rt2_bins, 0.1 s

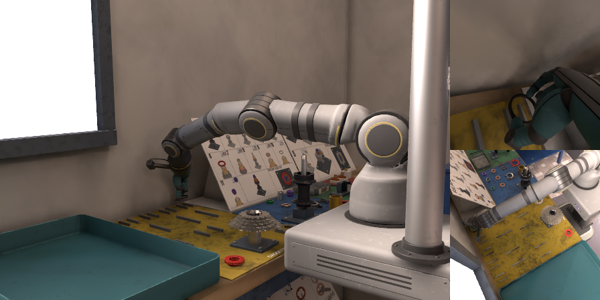R 694 -59 825, 3 -2 -100, 56 -83 3, 23, tips 14 15 90, 14 64 91, 6 38 53. Camera -255 859 1147, 64 -76 -13, -77 -64 -1

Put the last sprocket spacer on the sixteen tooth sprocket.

0 119 132 130 128 125 124 230 128 128 128 128 128 128 128 128 128
